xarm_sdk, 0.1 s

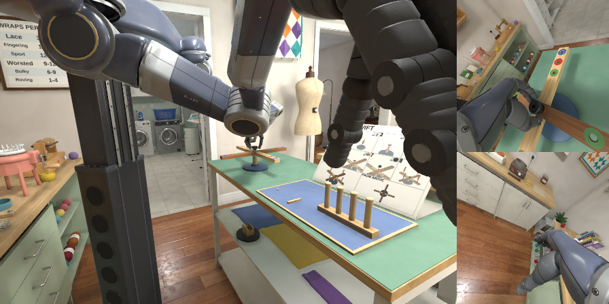R 468 -394 333, 2 1 -100, 41 -91 0, 96, tips 15 -12 123, 21 106 124, 4 106 125, -13 107 122, -28 104 102. L 217 682 130, 0 0 -100, 100 0 0, 36, tips 15 -21 125, 24 -72 125, 7 -72 125, -10 -40 66, -21 -39 59. Base. Camera 409 -523 375, -27 94 -22, 96 27 -4
right.set_servo_cartesian([468.1, -393.5, 332.6, -179.8, -1.1, 24.1])
right.set_gripper_position(850)
right.move_thumb(14.9, -12.0, 123.1)
right.move_index(21.1, 105.6, 124.2)
right.move_middle(3.9, 106.3, 125.3)
right.move_ring(-12.5, 106.7, 121.6)
right.move_little(-28.1, 104.4, 102.2)
left.set_servo_cartesian([217.4, 681.6, 129.6, -179.8, -0.1, 90.1])
left.set_gripper_position(315)
left.move_thumb(14.6, -21.5, 124.6)
left.move_index(23.9, -72.0, 125.2)
left.move_middle(6.5, -72.1, 125.1)
left.move_ring(-9.5, -40.0, 65.6)
left.move_little(-21.5, -38.9, 59.4)
base.move(0.0, 0.0, 0.0)

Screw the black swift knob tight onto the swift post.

right.set_servo_cartesian([467.8, -393.8, 332.6, -179.8, -1.1, 24.1])
left.set_servo_cartesian([217.0, 681.0, 129.6, -179.9, -0.1, 92.5])
left.set_gripper_position(314)
left.move_thumb(14.8, -21.6, 124.6)
left.move_index(23.9, -71.2, 125.2)
left.move_middle(6.5, -71.3, 125.1)
left.move_ring(-9.5, -39.5, 65.7)
left.move_little(-21.0, -39.2, 59.5)
base.move(0.1, 0.0, 0.0)
